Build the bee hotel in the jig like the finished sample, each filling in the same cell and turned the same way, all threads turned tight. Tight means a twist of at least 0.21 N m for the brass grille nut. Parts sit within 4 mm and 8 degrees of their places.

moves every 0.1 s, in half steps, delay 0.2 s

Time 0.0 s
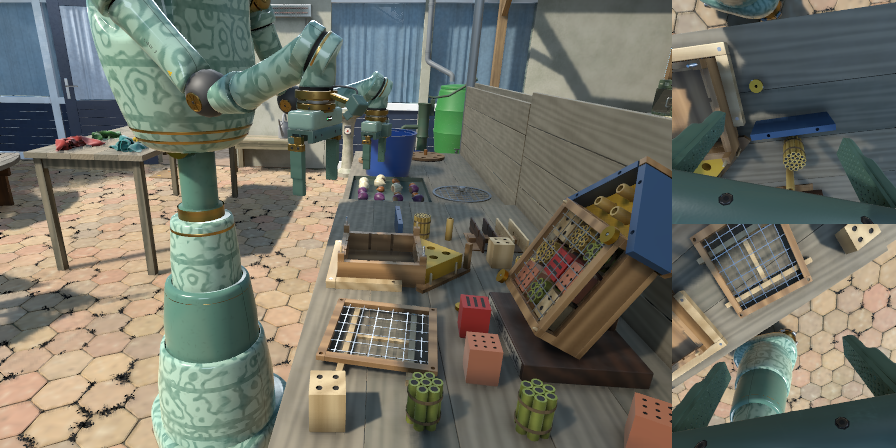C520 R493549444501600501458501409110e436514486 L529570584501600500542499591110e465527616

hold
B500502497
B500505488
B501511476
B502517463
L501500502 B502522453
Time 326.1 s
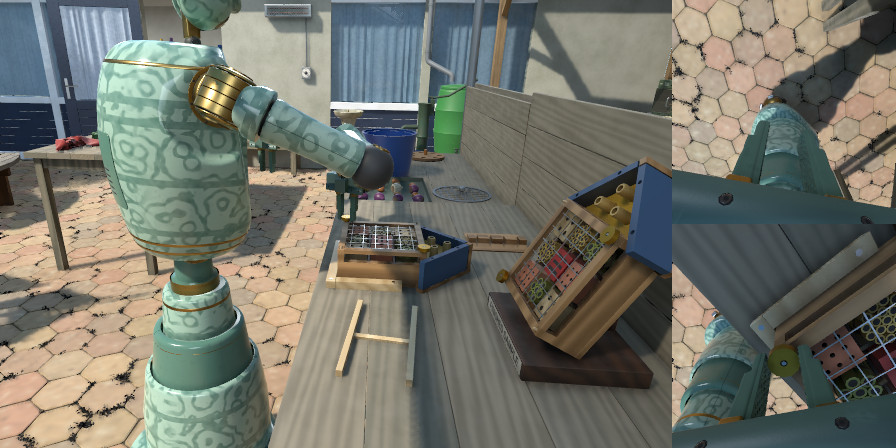C520 R508602551500600500583500445028e519549479 L440589638500600500589500454029e370549650

hold
hold
hold
hold
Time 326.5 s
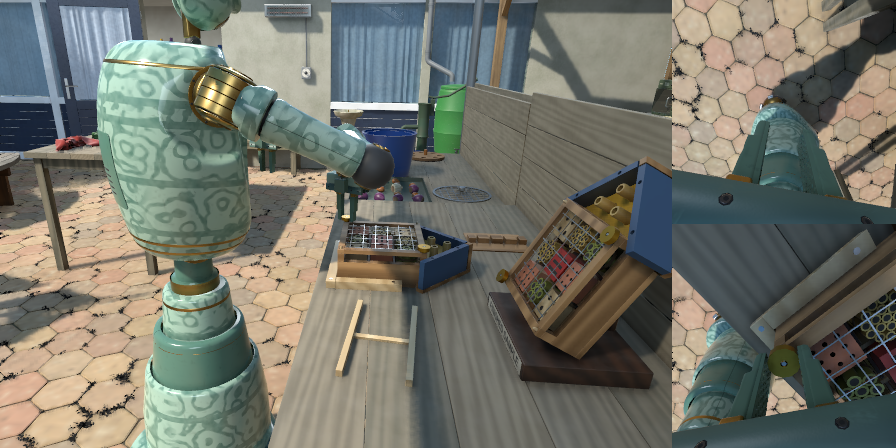C520 R508602551500600500586500449027e519548479 L440589638500600500589500454029e370549650

R499500498500516500500
R499500498500530500500
R499500498500524500500
R499500498500512500500
hold
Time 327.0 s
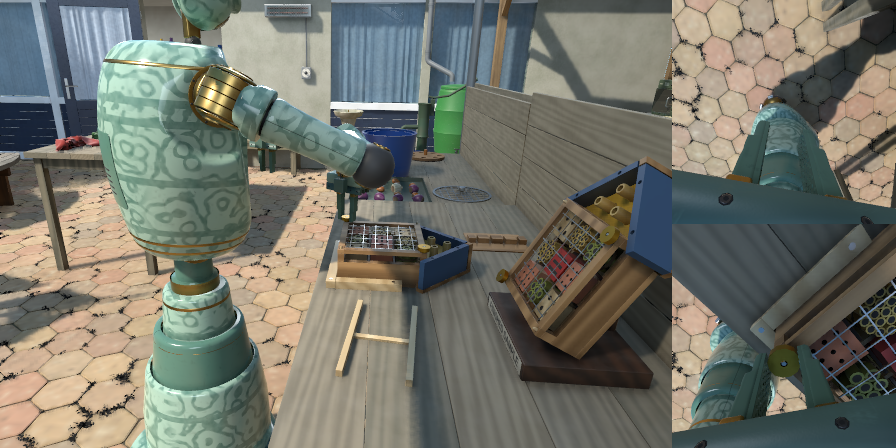C520 R508602551500600500580500440027e519548479 L440589638500600500589500454029e370549650

hold
R499500498500504500513
hold
hold
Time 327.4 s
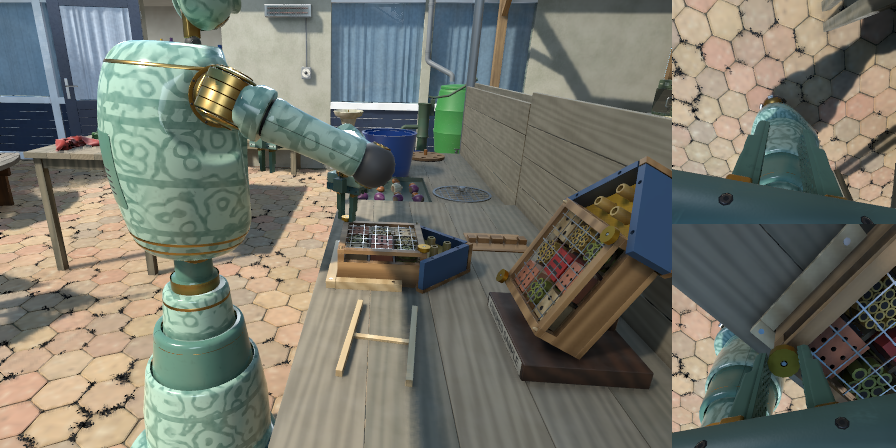C520 R508602551500600500579500438027e519548479 L440589638500600500589500454029e370549650

R500498500
R500494500
R500480500
R498460497
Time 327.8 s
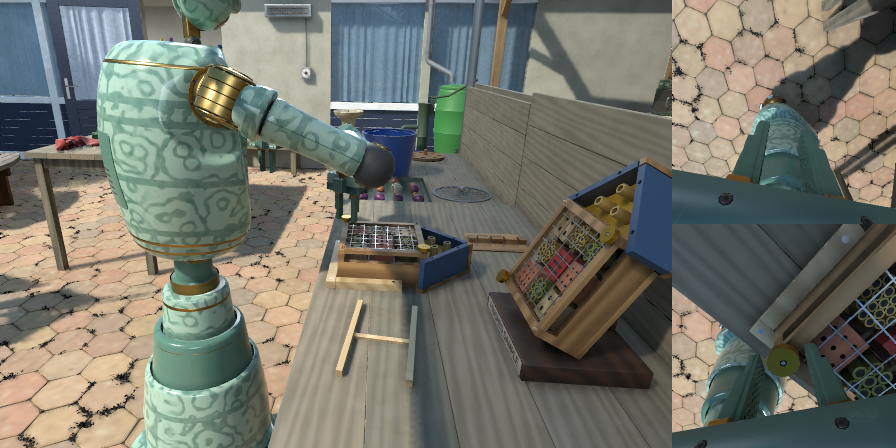C520 R508602551500600500578500437040e519548479 L440589638500600500589500454029e370549650

R488440486
R477430472
R466432460e514456474
R460440454500500500520e510460472
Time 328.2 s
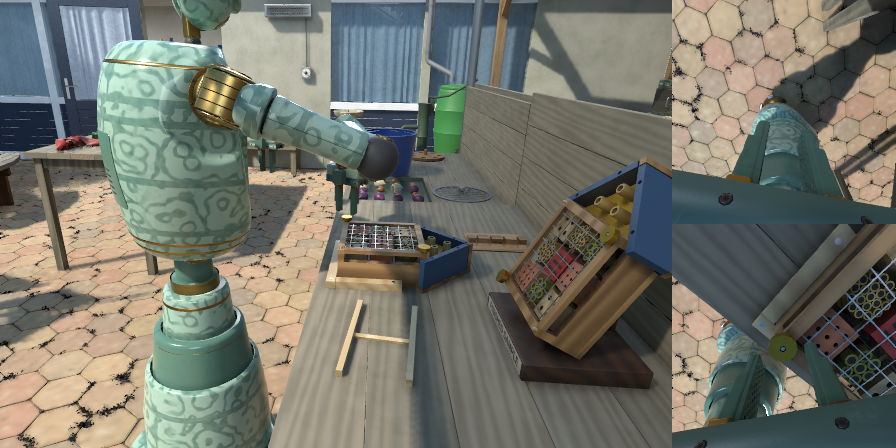C520 R506592549500600500578500437040e522540477 L440589638500600500589500454029e370549650

R466454460e508466476
R477468472498500501500e506476484
R488484486
hold
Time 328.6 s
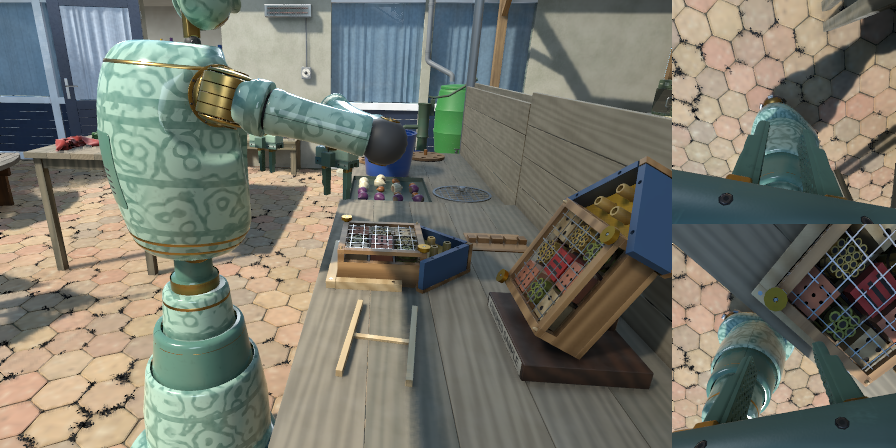C520 R499581540500600501578500437060e524533472 L440589638500600500589500454029e370549650

R499500498
hold
hold
hold
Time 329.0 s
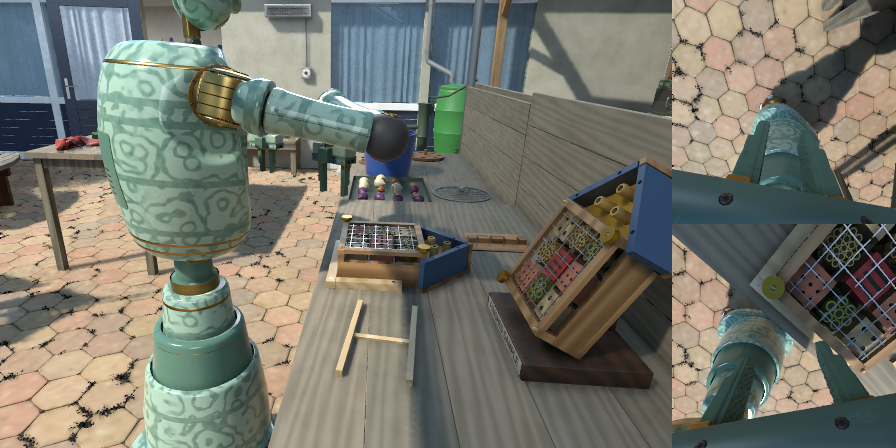C520 R498580539500600500578500437060e524532472 L440589638500600500589500454029e370549650

hold
hold
hold
hold
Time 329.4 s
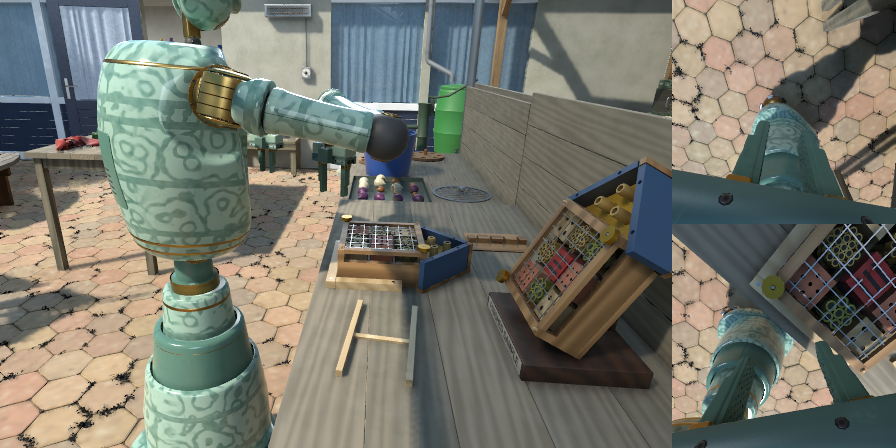C520 R498580539500600500578500437060e524532472 L440589638500600500589500454029e370549650

hold
hold
hold
hold
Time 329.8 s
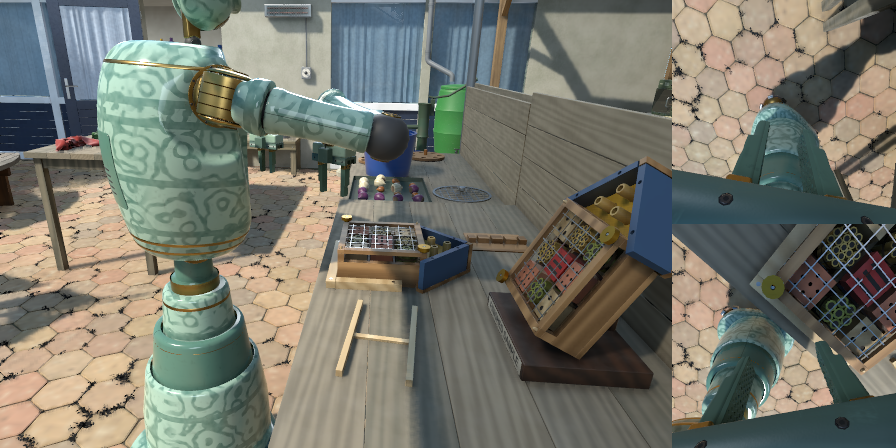C520 R498580539500600500578500437060e524532472 L440589638500600500589500454029e370549650

done
